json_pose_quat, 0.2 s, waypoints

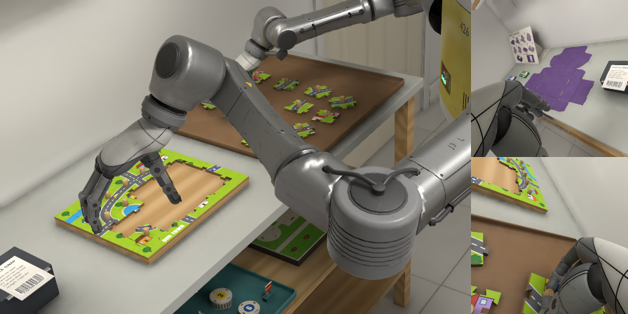R 485 -576 826, 1 0 -100, 98 18 1, 0, tips 18 40 122, 19 65 124, 7 47 77, -11 43 69. L 694 222 1111, -1 0 -100, -97 -26 1, 104, tips 9 10 133, 25 -112 135, 6 -113 135, -11 -113 131. Base. Camera 570 1200 1764, -3 -85 -52, -99 9 -10
{"right": {"position": [0.485, -0.576, 0.826], "rotation": [0.001, 0.639, 0.769, 0.003], "gripper": 0.000, "thumb": [0.018, 0.040, 0.122], "index": [0.019, 0.065, 0.124], "middle": [0.007, 0.047, 0.077], "ring": [-0.011, 0.043, 0.069]}, "left": {"position": [0.694, 0.222, 1.111], "rotation": [0.002, 0.793, -0.609, -0.002], "gripper": 0.104, "thumb": [0.009, 0.010, 0.133], "index": [0.025, -0.112, 0.135], "middle": [0.006, -0.113, 0.135], "ring": [-0.011, -0.113, 0.131]}, "base": [0.000, 0.000, 0.000]}

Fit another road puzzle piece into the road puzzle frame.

{"right": {"position": [0.490, -0.569, 0.847], "rotation": [0.001, 0.626, 0.779, 0.003], "thumb": [0.018, 0.043, 0.121], "index": [0.019, 0.061, 0.123], "middle": [0.007, 0.047, 0.075], "ring": [-0.011, 0.044, 0.067]}}
